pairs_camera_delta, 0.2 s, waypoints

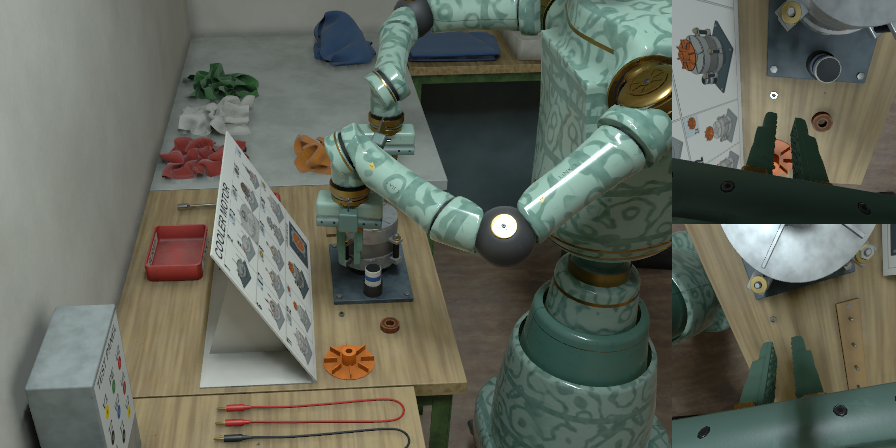R 98 -84 1662, 0 85 52, -100 1 -1, 16. L 25 56 1449, 1 84 54, 100 5 -9, 16. Base. Camera 946, -1 -85 -53

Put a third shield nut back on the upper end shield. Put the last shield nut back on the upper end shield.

R: position x=+17 y=+24 z=+28 rotation rx=+0.1 ry=+8.7 rz=+4.9 | L: position x=-12 y=+37 z=+9 rotation rx=-0.5 ry=+3.7 rz=+3.5 | base forward=+0 left=+0 turn_left=+0.0
